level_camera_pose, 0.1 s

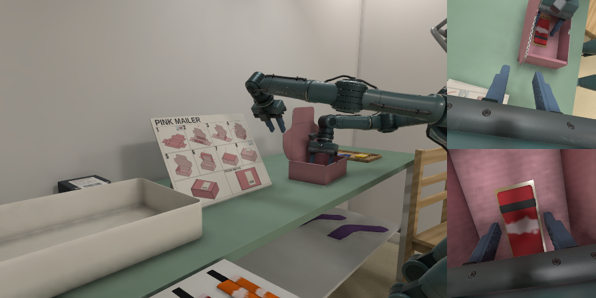R 404 309 1280, -17 97 -20, -76 0 65, 66. L 200 119 1158, 43 77 47, 76 -3 -64, 36. Base. Camera 331, 0 17 99, 100 0 0
R601577570483597480424500565066 L550530539543577547576497436036 B500500500

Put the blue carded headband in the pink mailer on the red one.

R601570570
